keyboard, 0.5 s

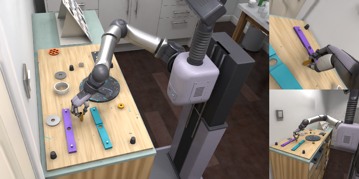R -149 839 744, 0 100 0, -85 0 -53, 8, tips 12 28 105, 20 49 106, 5 49 105, -9 34 51. Base. Camera 898, 6 67 74, 100 -9 0

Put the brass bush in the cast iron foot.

> d9 r28 w35 q5 x8 ring 0 1 -4
